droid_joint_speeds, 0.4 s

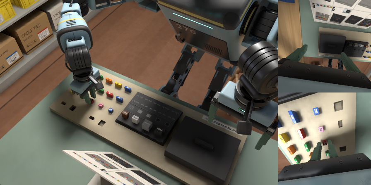R joints 126 35 -95 90 91 -85 -43, 575 -189 44, 0 0 -100, 99 11 0, 22. L joints 154 47 -97 80 108 -108 35, 554 332 285, 0 0 -100, 0 -100 0, 110. Torso joints 296. Camera 941 368 819, -49 -42 -76, -61 79 -3

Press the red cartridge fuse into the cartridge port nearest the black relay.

[-0.03, 0.00, -0.01, 0.00, -0.03, 0.03, 0.00, 0.83, 0.00, 0.00, 0.00, 0.00, 0.00, 0.00, 0.00, 0.00, 0.000]
